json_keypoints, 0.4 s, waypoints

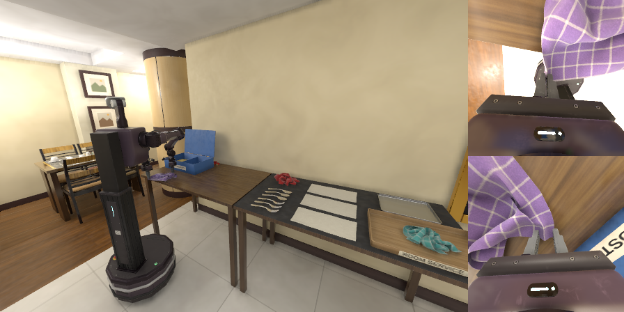R 531 -61 14, -1 3 -100, 95 32 0, 27. L 328 75 34, 5 -2 -100, -29 -96 0, 3. Base. Camera -1066 -1059 656, 94 20 -26, 20 -98 -3
{"right": {"points": [531.6, -65.2, 133.7, 508.2, -68.6, 13.7, 553.1, -53.7, 13.8]}, "left": {"points": [322.1, 77.7, 153.6, 324.5, 64.5, 33.8, 331.2, 86.2, 33.7]}, "base": [0.0, 0.0, 0.000]}

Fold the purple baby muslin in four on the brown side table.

{"right": {"points": [531.1, -65.4, 131.9, 509.5, -68.3, 11.9, 550.7, -54.6, 12.0]}, "left": {"points": [322.2, 77.6, 153.5, 324.3, 63.3, 33.7, 331.7, 87.4, 33.6]}, "base": [0.2, 0.0, 0.000]}
